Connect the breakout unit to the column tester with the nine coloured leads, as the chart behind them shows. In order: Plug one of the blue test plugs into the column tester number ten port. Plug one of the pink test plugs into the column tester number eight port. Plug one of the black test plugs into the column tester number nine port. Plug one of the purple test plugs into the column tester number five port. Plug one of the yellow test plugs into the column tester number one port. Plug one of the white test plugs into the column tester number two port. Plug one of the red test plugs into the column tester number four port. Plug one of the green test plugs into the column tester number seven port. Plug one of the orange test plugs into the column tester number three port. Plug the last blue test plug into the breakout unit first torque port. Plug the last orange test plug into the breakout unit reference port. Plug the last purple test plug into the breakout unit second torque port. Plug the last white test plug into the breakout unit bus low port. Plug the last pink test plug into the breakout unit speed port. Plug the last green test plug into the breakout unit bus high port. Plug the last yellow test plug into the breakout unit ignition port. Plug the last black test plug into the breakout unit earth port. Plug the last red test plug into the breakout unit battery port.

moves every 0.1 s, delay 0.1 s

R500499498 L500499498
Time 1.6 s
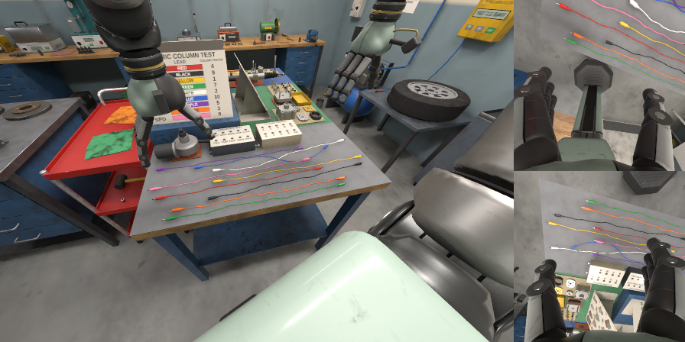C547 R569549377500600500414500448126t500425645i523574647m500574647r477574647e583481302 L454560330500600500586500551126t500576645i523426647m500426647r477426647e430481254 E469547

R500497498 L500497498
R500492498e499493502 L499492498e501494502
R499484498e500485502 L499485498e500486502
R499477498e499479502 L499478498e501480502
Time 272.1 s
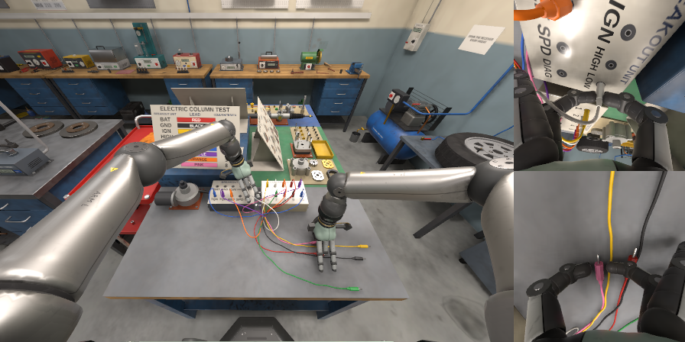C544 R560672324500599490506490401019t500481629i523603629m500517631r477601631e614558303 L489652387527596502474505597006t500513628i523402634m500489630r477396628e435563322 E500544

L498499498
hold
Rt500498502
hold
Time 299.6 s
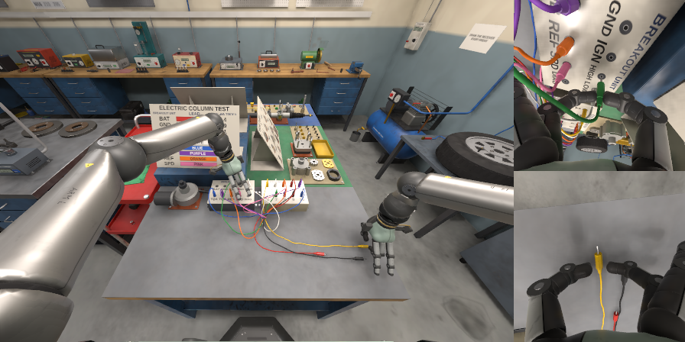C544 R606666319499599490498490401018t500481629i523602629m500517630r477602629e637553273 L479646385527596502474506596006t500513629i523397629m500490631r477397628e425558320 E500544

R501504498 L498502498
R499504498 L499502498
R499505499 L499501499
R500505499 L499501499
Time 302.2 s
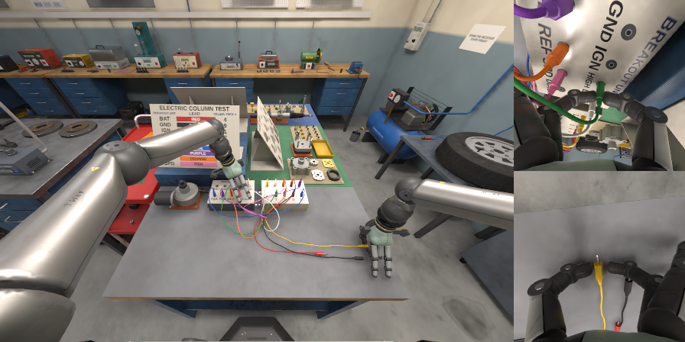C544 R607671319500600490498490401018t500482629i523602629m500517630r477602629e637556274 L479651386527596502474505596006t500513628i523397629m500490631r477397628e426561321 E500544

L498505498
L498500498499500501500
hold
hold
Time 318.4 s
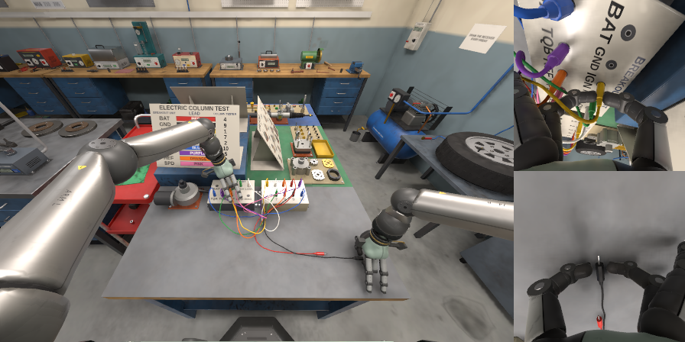C544 R597671308499599489496489401018t500482629i523602629m500517630r477603629e638556271 L470651386526597502474505596006t500513628i523396628m500490631r477398630e421559320 E500544

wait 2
Rt500500501m500499500 Lt500498500i500501501m500514491r500498498
R499500499500501500500t500504500m500495500 Lt500504501m500494499
L499500498501501500500t500508501m500489499
Rt500504500m500495500 Lt500509500m500487499r500498498
Rt500503500m500495500 L499498498500500500500t500507500m500489500
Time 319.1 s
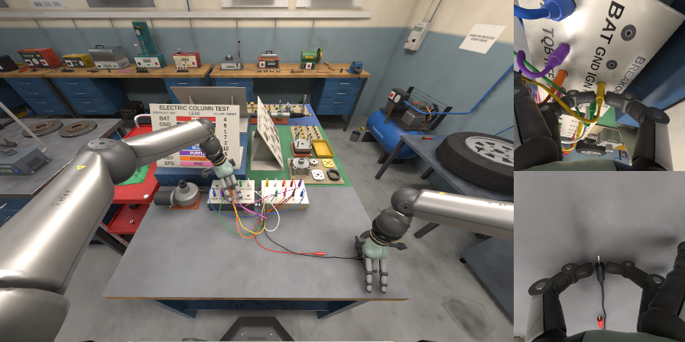C544 R597671308499599490495490401013t500484629i523602629m500514630r477603629e638556271 L470651386526597502475505597013t500517629i523397629m500486630r477398630e420559320 E500544

Rt500503500m500495500 L500496497t500502500m500492500
Rt500501499i500500501m500496498 L505496499t500499500
R499498498t500507495i500497502m500486490r500495504 L511495501m500497501
R500493499t500513490i500494505m500477482r500494505 L512486499501502499500
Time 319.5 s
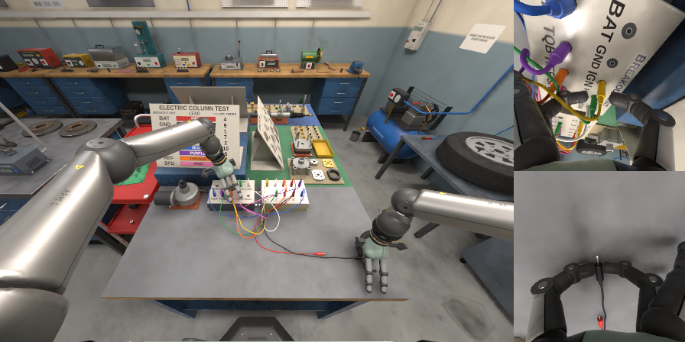C544 R597671308499599489495489401007t500486629i523603629m500511631r477603629e638556270 L471650385526597502475505597027t500522629i523397629m500477629r477398630e421559319 E500544

R500484500499499501500t500515489i500494505m500476481r500494505 L510475494502504497500m500500501
R498469499497498503500t500516490i500494505m500475482r500494505 L506463487503506495500m500502501
R495457499496498505500i500494505r500494505 L504456480504508493500
R484455502494497507500i500493505r500493505 L503461473506510491500m500503501
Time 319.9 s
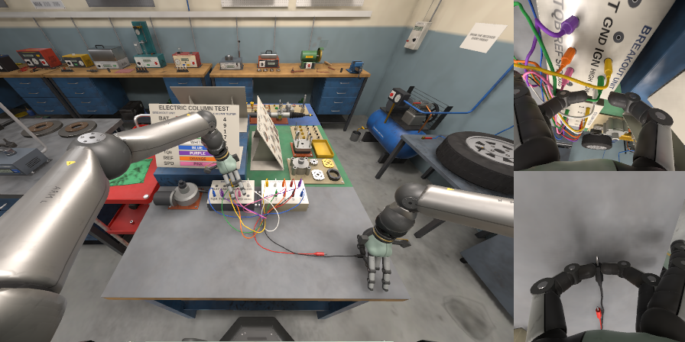C544 R597664308497599487497487401004t500487627i523596634m500509629r477596635e639554268 L475641383530596503480503598027t500521629i523397629m500477630r477398630e417555318 E500544

R471461505492496509500i500493504m500475481r500493504 L503472468506513490500m500503500
R459472510491496510500i500493504r500495503e485489532 L503480467506514489500m500503500
R452483513491496510500i500493504r500494503e479491540 L504485468506514489500r500498498
R449488513491496510500i500493504r500493504e477495541 L504488468506514489500
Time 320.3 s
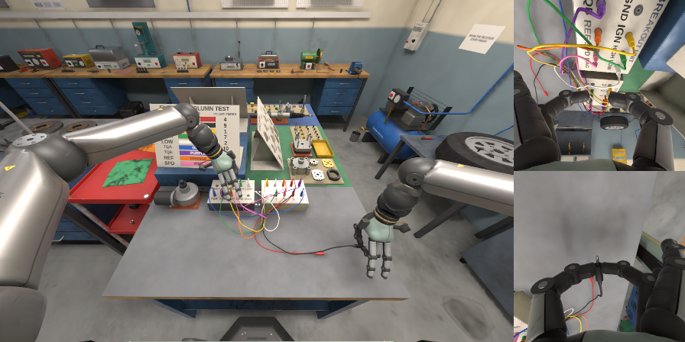C544 R589649311487597479503479402004t500487627i523589639m500509630r477588640e637550274 L478628374541591505495497600024t500521629i523397629m500479631r477398630e399552312 E500544

R448489512491496511500i500493504e475499539 L505487467507515489500
R449489511491496511500i500494503r500495502e474502537 L504487466507514489500
R449490511492496511500e470504536 L504486466506514489500e476504482
R448490511492496511500r500497501e469502535 L504487466506514489500
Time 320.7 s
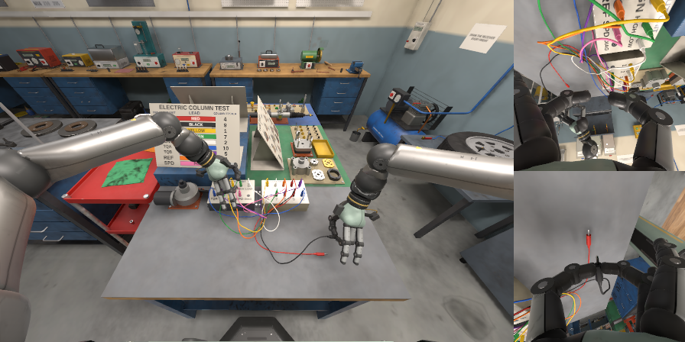C544 R564643316473589463514466407004t500487627i523580644m500509630r477581644e627548289 L481621358557582503517484597022t500521629i523397629m500481631r477399630e386555303 E500544

R449490511492496511500e467504533 L504487468507514489500
R449490512492496510500 L504488468507514489500
R449490512492496510500 L505487468506514489500
R449491511492496511500 L505487467506514489500
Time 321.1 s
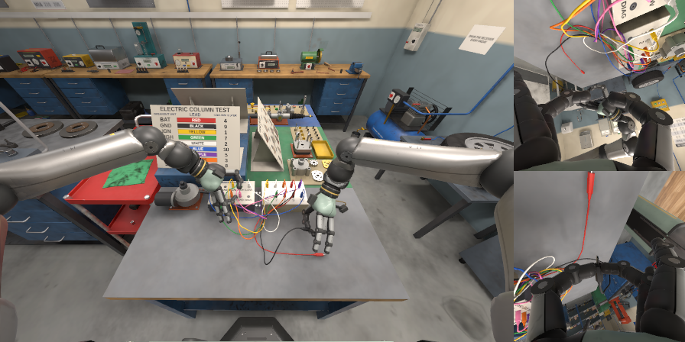C544 R542640322462579451526458413004t500487627i523578645m500509630r477578645e613552304 L483618344570572498533470590022t500521629i523397629m500481631r477399630e377558294 E500544

R449490512492496511500 L505487467507515489500
R450490511492496511500 L506489470506514489500
R449489511492496511500 L507493473506513490500
R451491511492496510500 L508503484504509493500
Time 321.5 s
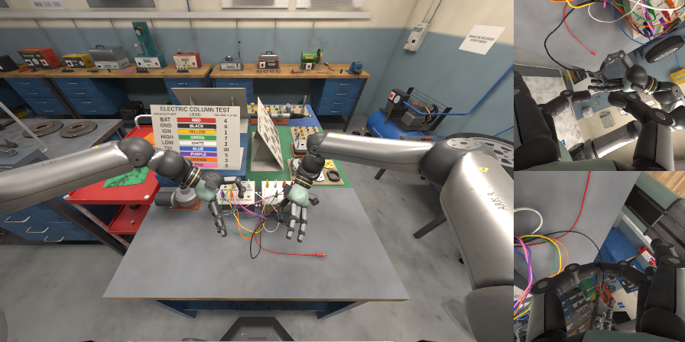C544 R519636327455565439538452421004t500487627i523578645m500509630r477578645e594555315 L486613331579561488545456578022t500521629i523397629m500481631r477399630e372560288 E500544

R455492510493496509500 L510514494503506495500
R467494507495498507500 L512521504
R481495504497499504500e474500504 L512524509500501499500
R493497500 L513524510
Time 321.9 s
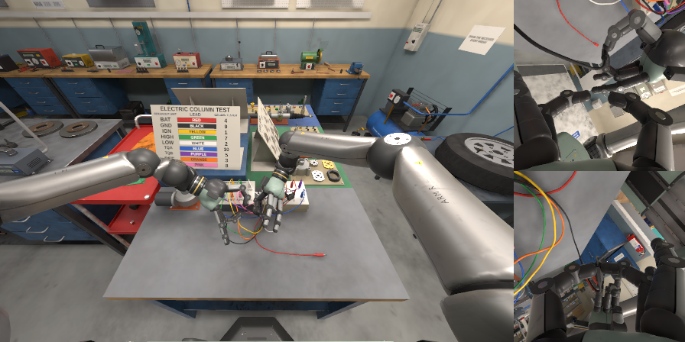C544 R501632331451552430549450428004t500487627i523578645m500509630r477578645e573557321 L491617327582555483549449571022t500521629i523397629m500481631r477399630e374564289 E500544

R499498498500500501500 L512524509
L509518508
L506514505
L503507502
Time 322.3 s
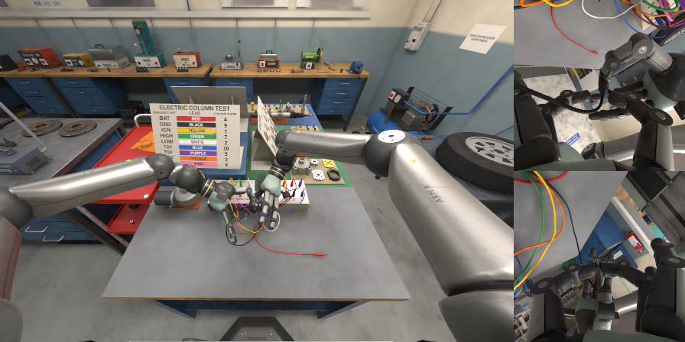C544 R498630332450550429550450429004t500487628i523578645m500509630r477578645e570555321 L494626332582555482549449570022t500521629i523397629m500481631r477399630e379568294 E500544

L501502500
hold
hold
hold
hold
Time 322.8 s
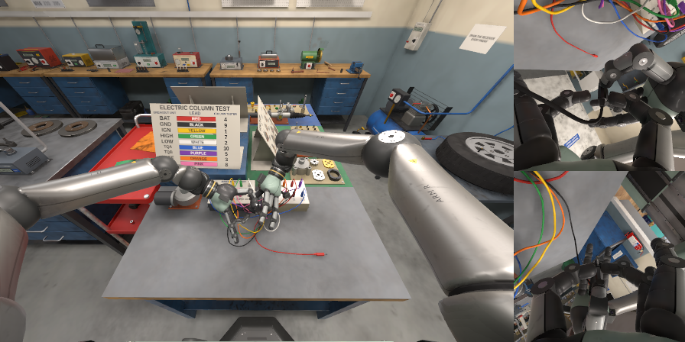C544 R498630332450550429550450429004t500487628i523578645m500509630r477578645e570555321 L495628333582555483549449571022t500521629i523397629m500481631r477399630e380569295 E500544

R502500498 L502499499
R503500498 L503499500
hold
hold
hold
